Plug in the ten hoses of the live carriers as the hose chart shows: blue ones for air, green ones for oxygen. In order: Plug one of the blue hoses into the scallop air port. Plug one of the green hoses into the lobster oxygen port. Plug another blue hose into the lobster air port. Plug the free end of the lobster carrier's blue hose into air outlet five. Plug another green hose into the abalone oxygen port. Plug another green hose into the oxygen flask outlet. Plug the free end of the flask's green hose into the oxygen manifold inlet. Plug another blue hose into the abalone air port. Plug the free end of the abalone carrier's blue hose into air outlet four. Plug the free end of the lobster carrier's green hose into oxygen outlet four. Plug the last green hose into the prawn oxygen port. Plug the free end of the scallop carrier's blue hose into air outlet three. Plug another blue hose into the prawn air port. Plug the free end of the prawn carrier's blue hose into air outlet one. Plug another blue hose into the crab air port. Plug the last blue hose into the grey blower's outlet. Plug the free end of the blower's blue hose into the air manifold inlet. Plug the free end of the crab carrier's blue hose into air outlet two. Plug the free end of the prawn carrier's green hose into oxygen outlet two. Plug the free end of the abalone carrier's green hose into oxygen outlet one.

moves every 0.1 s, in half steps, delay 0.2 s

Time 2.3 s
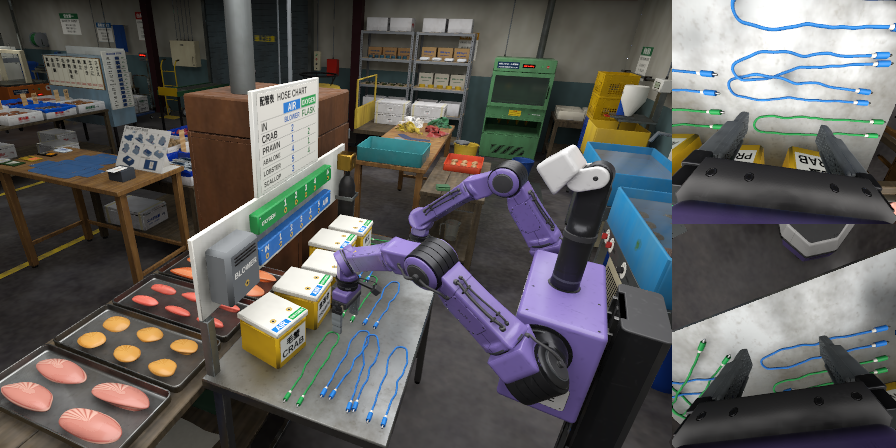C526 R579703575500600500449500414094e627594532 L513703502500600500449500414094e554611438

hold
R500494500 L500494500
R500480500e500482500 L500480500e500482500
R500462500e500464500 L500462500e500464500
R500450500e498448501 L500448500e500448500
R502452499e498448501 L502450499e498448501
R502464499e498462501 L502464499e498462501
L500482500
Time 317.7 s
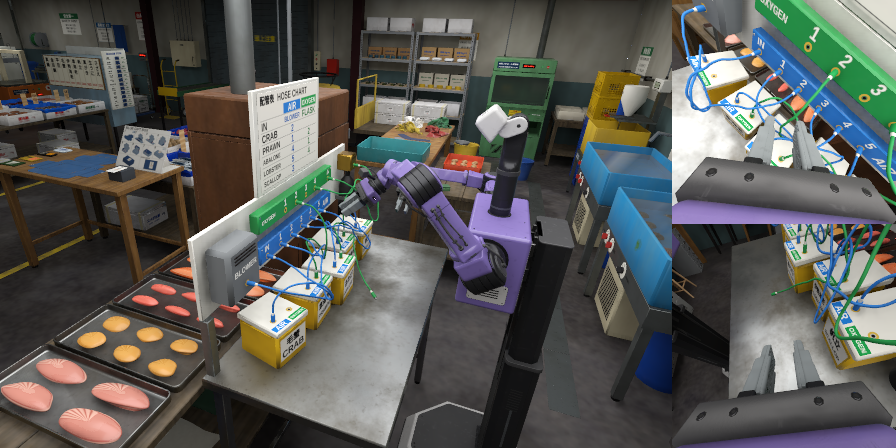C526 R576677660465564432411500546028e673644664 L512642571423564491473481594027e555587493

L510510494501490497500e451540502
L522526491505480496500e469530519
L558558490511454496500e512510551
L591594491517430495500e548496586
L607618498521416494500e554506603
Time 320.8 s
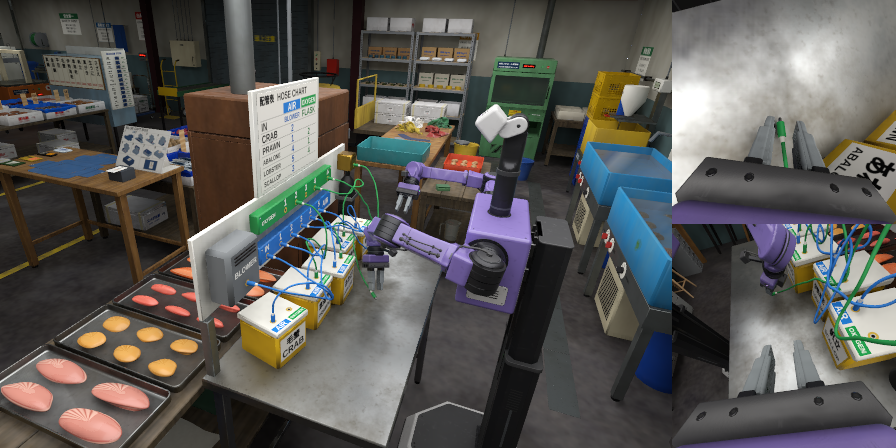C526 R576677660465564432411500546028e673644664 L544724576502587451413477456027e546638529

hold
hold
L499502498
hold
hold
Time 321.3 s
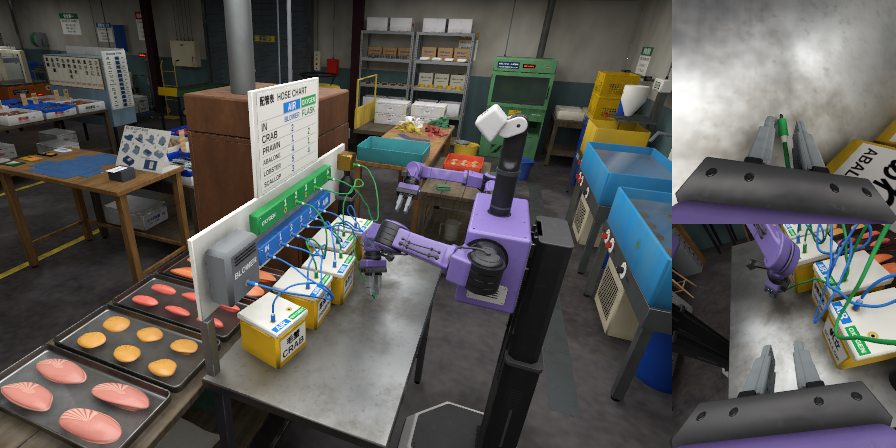C526 R576678660465564432411500546028e673644664 L543729577502586450413477456027e547642530

hold
L500500500500500500472
hold
hold
hold
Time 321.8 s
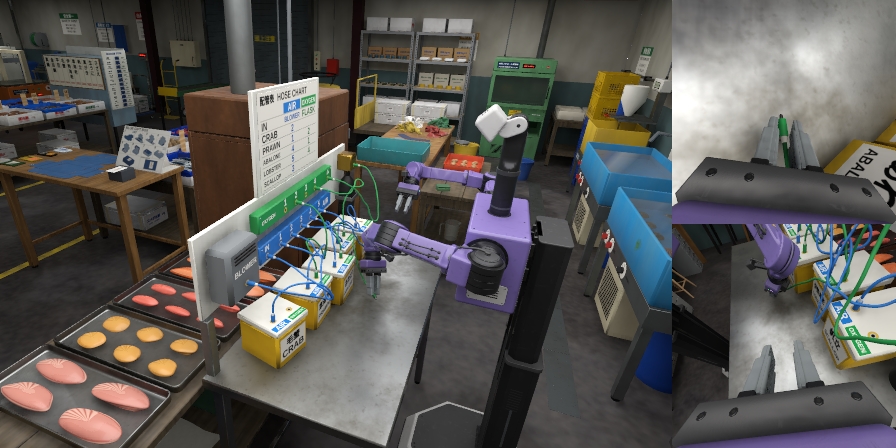C526 R576678660465564432411500546028e673644664 L543729577502587450413477456011e547643530

hold
hold
L499482498500502500500
L500460496498508501500
L510428481494528502500
L521402466488550503500e494416481
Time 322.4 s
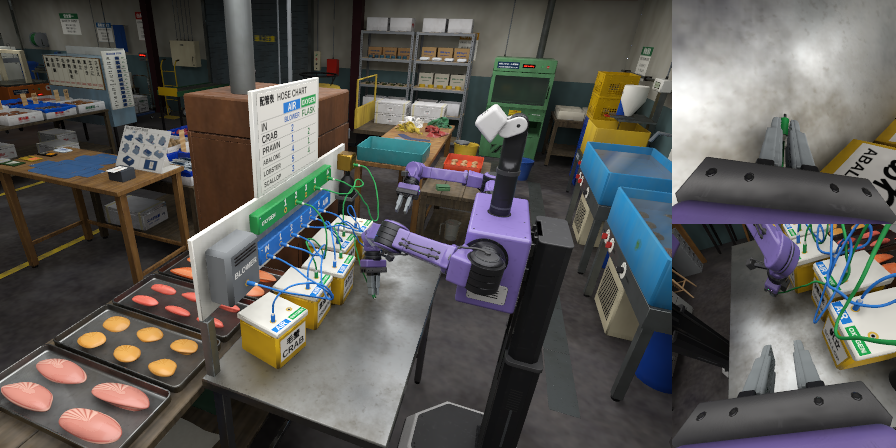C526 R576678660465564432411500546028e673644664 L543728577502587450413477457011e547642530

L528382446482572503500e495398472
L527370433478582504500e498390462
L515364429476588505500e500390452
L502364430474590506500e500396442
L483364436474592506500e498408430
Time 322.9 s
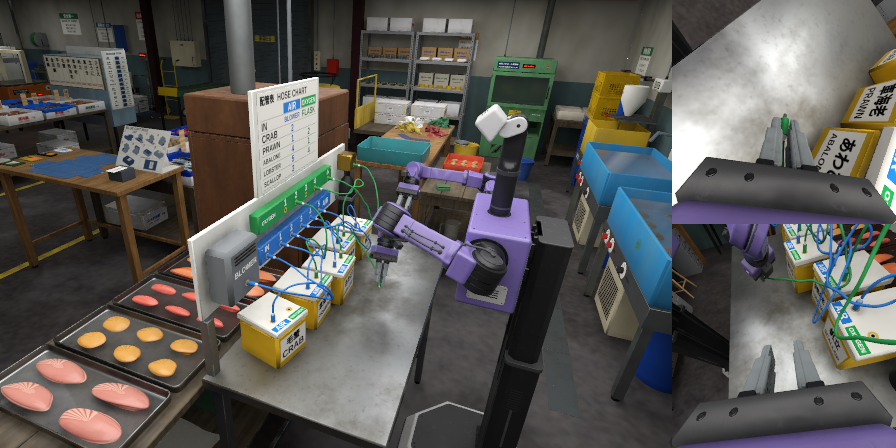C526 R576678660465564432411500546028e673644664 L546708569479582447404473495011e545626526

L466366442474592506500e492420417
L446368451474592506500e482438402
L428370460475592508500e472462386
L408372470475592508500e459494370
L393374480475590508500e455516361
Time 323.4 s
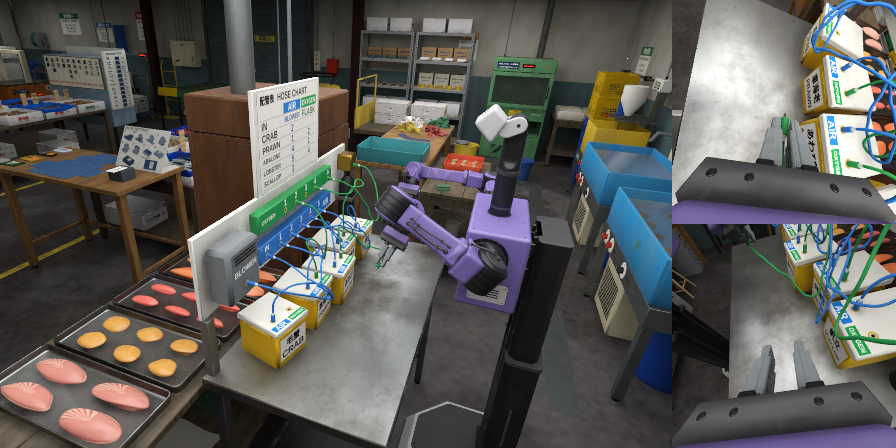C526 R576678660465564432411500546028e672644664 L541682557446573459421474556011e544608511

L378380491477588507500e450552359
L367388497479584506500e451584367
L360396505480580508500e452616381
L352406508481576507500e462632405
L346414514482572509500e473628433
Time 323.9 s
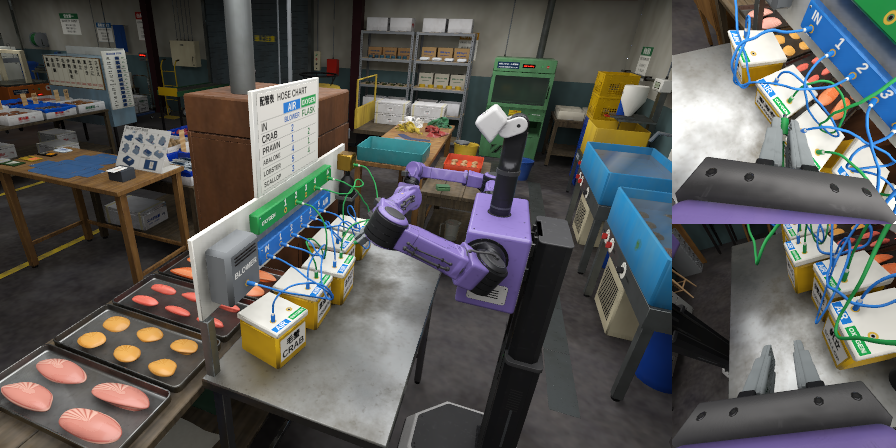C526 R576677660465564432411500546028e673644664 L520658555427567488469483594011e535612484

L343422518482568509500e484608455
L346434523484566509500e491584473
L354446528486560508500e496556489
L381462526490550506500e497534499
L414476522494538507500e498522505
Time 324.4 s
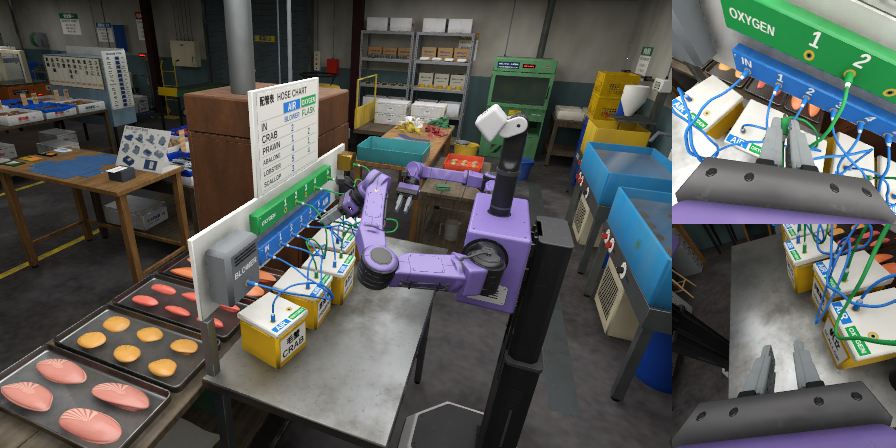C526 R576678660465564432411500546028e673644664 L491642559426565516517495598011e529634472

L451488513
L477496507499512503500
hold
hold
hold
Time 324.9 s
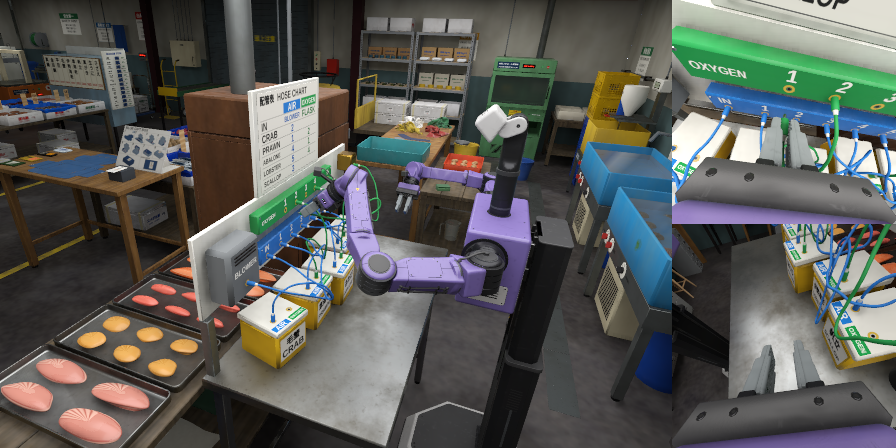C526 R576678660465564432411500546028e673644664 L477638562429564529537499593011e529639472

hold
hold
hold
hold
L485500506500500504500
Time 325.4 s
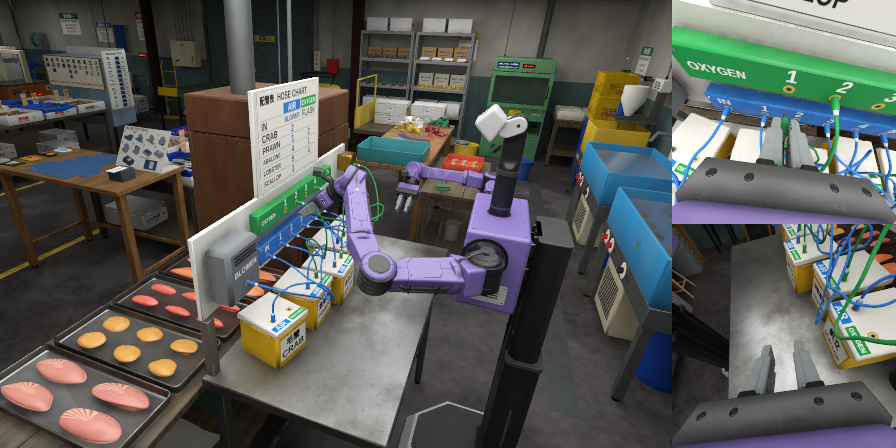C526 R576678660465564432411500546028e673644664 L477639563429564529537500593011e529639472

L468500513501500508500
L452502519503500512500
L444502522504500511500e497512520
L450502520504500509500e499512518
L461500516e499510518
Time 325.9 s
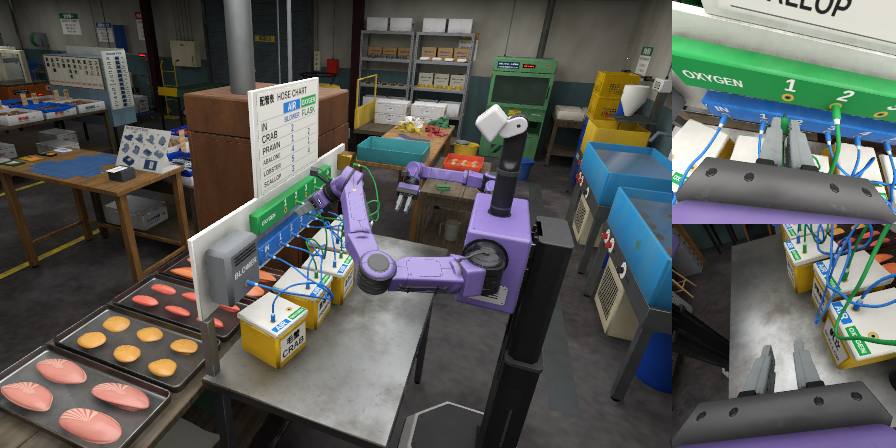C526 R576678660465564432411500546028e673644664 L472639565427561529537501593011e529639473

L474500510
L481498507
L488500503
hold
hold
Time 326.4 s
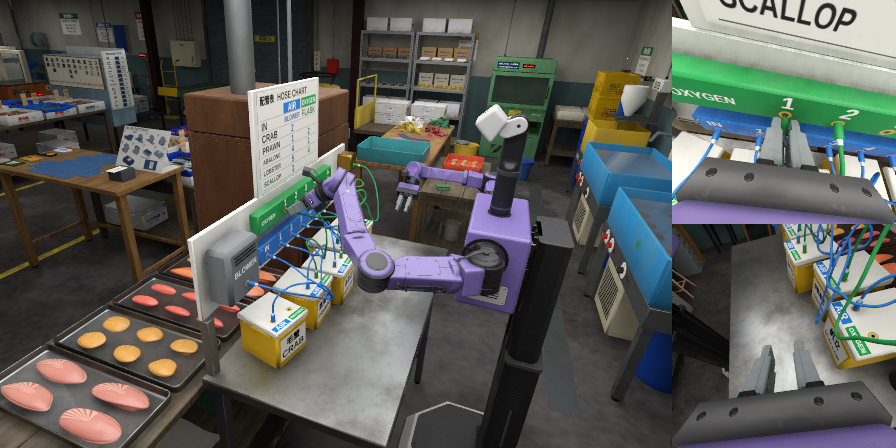C526 R576677660465564432411500546028e673644664 L466639567425559530537501593011e528641477

hold
L488502503
L483502505
L478502509
L474504510
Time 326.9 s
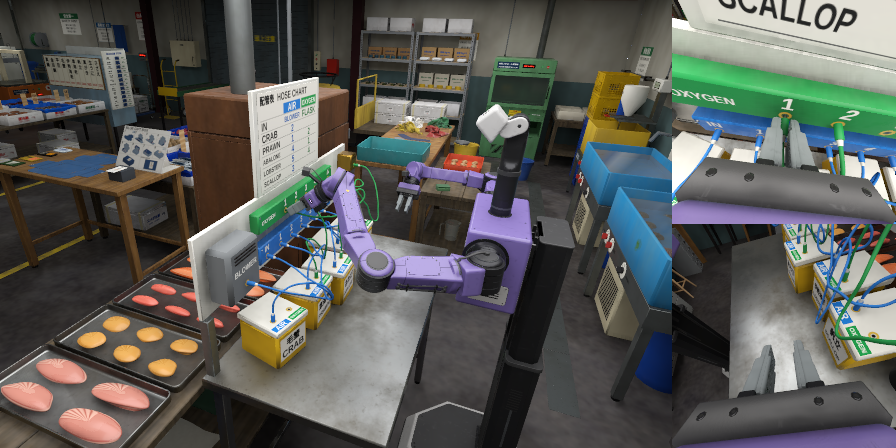C526 R577677660465564432411499546028e673644664 L466639567425559530537501593011e528640477

hold
L479504506
L494502500
L501500497
L503500497
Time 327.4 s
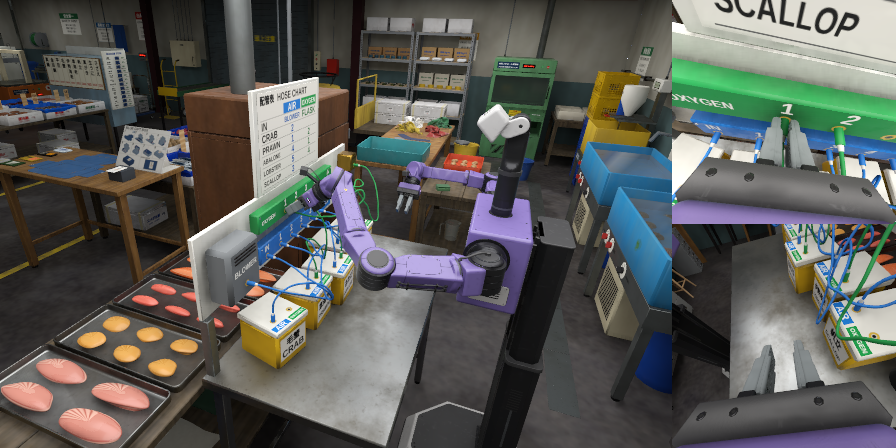C526 R577677659465564432411499546028e673644664 L464639568425559529537501593011e528640479

L504500499
L504500499
L503500497
hold
hold
R499498498 L503500497500500500516
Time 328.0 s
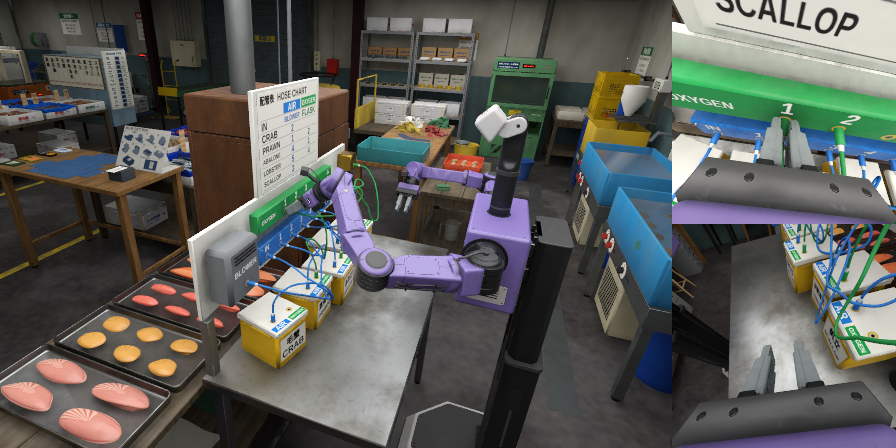C526 R576678660465564432411500546028e673644664 L464639568424558530537500593011e528640477

hold
hold
hold
R501500502 L503498501e499506507
L514488497
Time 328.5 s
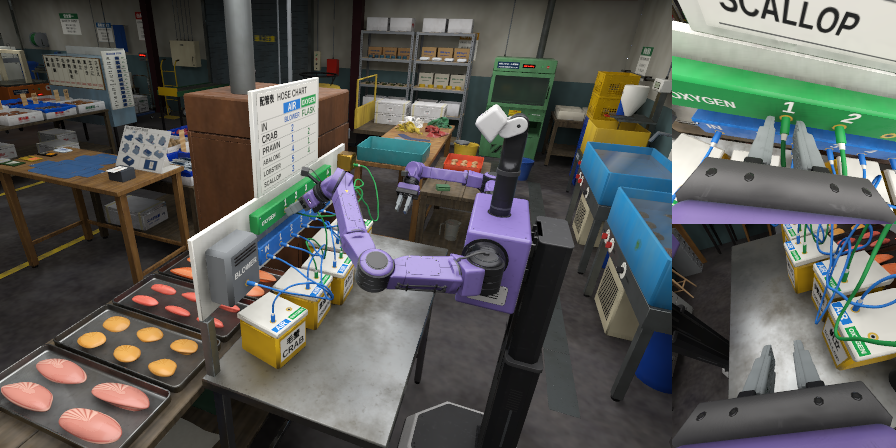C526 R576677660465564432411500546028e672644664 L465639567424558530537500593027e528640477

L530478488500498500500
L546466464501486497500
L556460436502468495500
L555472396504444490500e506466467
L551492363506428487500e509470453
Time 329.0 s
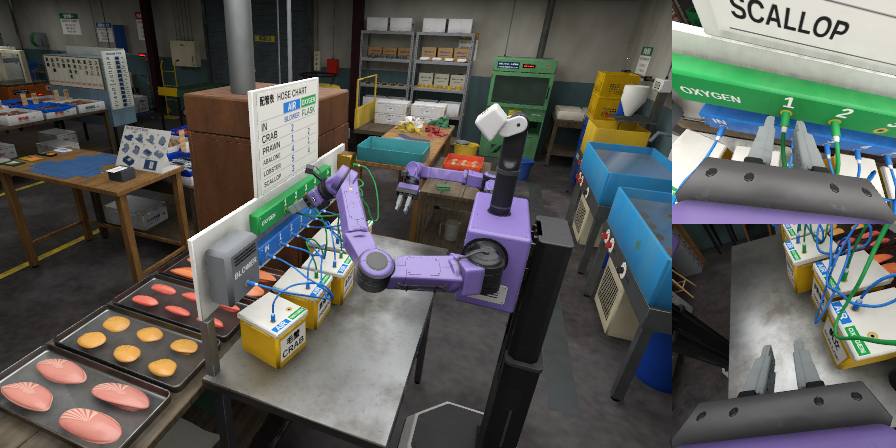C526 R576677660465564432411500546028e672643664 L469636565424559528534500594027e529639476

L540518337505418485500e513474441
R499500498 L535534329505416485500
L529550327503416486500
L528558329504420488500e539438413
L527566332504422488500e547436412
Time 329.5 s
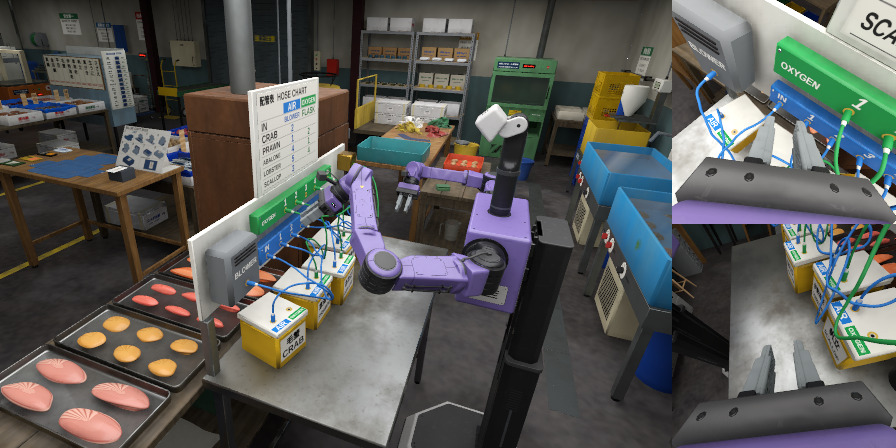C526 R576677660465564432411500546028e672644664 L478636537424565493487495599027e531634466

L529572335506424487500e552438415
L531578337505428485500e550460422
L531582341505430485500e550472426
L532586343506434487500e549490429
L531588347504438488500e545512430
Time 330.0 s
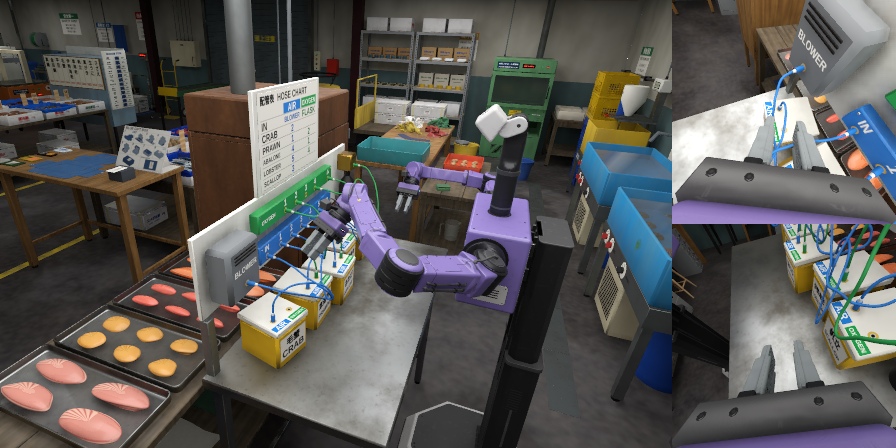C526 R576677660465564432411500546028e673644664 L484649505441570461440495580027e539623449

L531590352504442490500
L530594354504448490500
L527596358503454492500
L523598359501460493500
L518598361500472496500
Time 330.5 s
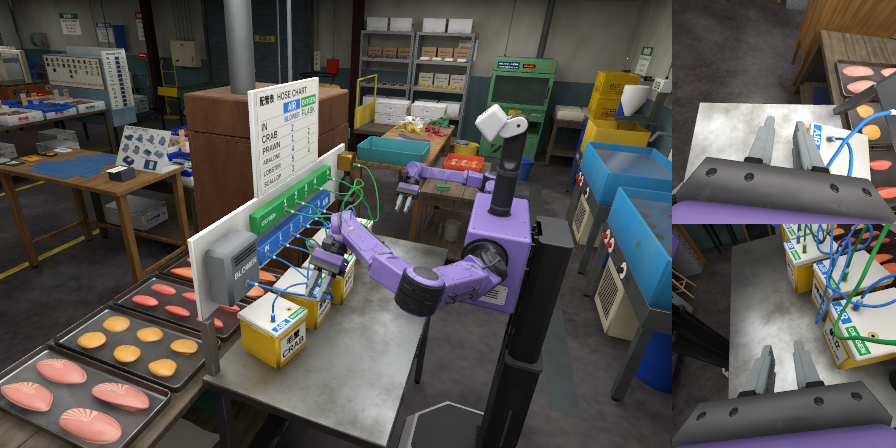C526 R576678660465564432411500546028e672644664 L490667476465575444414498550027e548626434

L512598364
L509598367
L505594373
L503578395
L502558424
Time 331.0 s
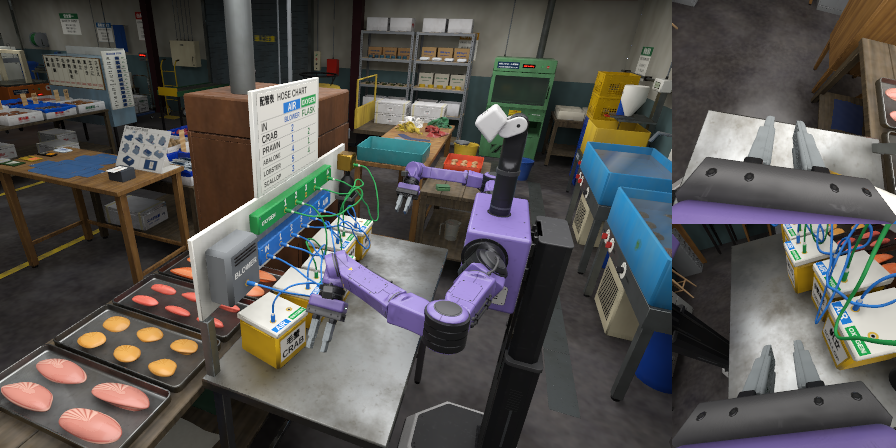C526 R576678660465564432411500546028e673644664 L493686449476577440407500536027e561639421

L502532456
hold
hold
hold
hold
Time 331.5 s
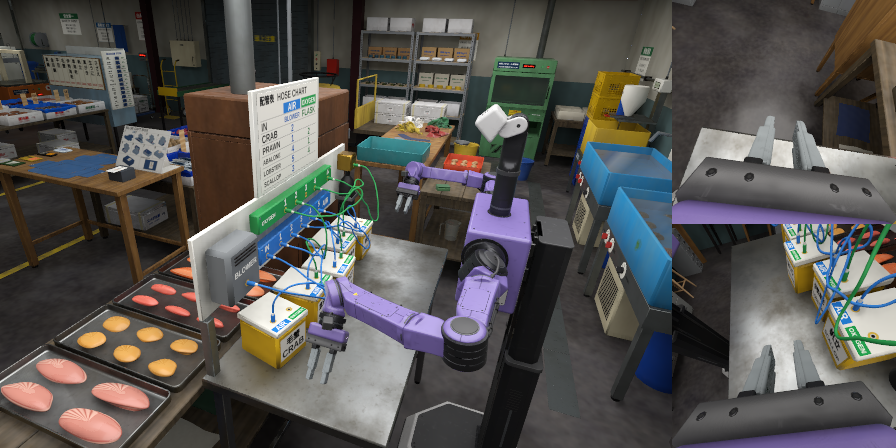C526 R576678660465564432411500546028e673644664 L493696436476577440407500537027e570645416

L500502500
hold
hold
hold
hold
hold
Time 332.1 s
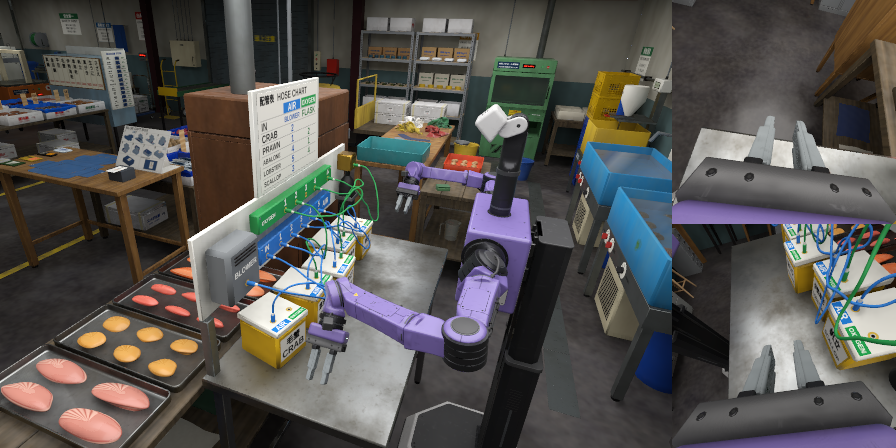C526 R576678660465564432411500546028e672644664 L493696436476576440407500537027e570645416

hold
hold
hold
hold
hold
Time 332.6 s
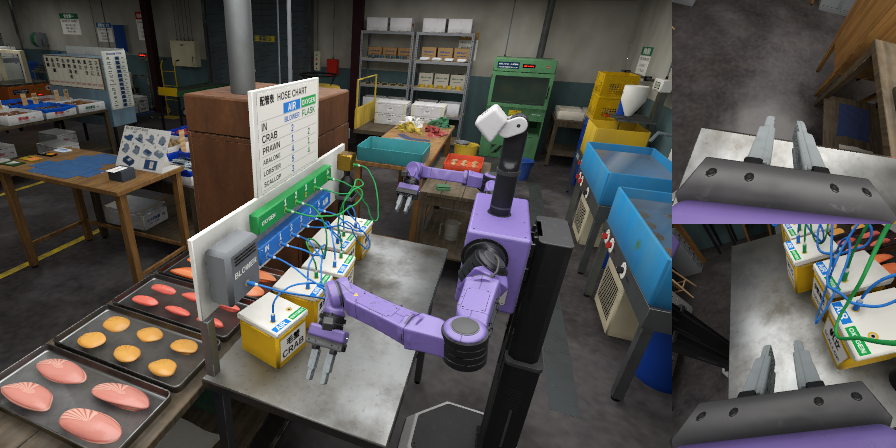C526 R576678660465564432411500546028e673644664 L493696436476577440407500537027e570645416

done
